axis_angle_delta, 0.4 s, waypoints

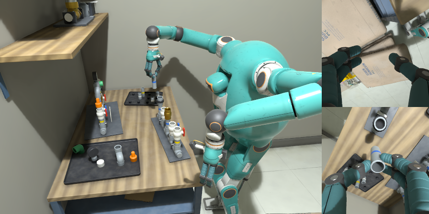R 448 -207 287, 1 -1 -100, 79 62 0, 13, tips 0 -14 144, 12 16 146, -12 17 146. L 304 444 143, 0 -1 -100, -59 -81 1, 48, tips 0 33 145, 12 -32 146, -12 -32 147. Base. Camera 522 987 745, -8 -87 -49, -99 10 -3

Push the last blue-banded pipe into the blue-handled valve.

right position: -3.2 15.0 -0.1; rotation: 0.08 0.10 0.99 5.2; gripper: 0.0; thumb: 0.0 2.6 -1.4; index: 0.0 -2.4 -1.1; middle: 0.0 -2.5 -1.1
left position: 0.0 0.0 0.0; gripper: 4.8; thumb: 0.0 0.0 0.0; index: 0.0 0.0 0.0; middle: 0.0 0.0 0.0
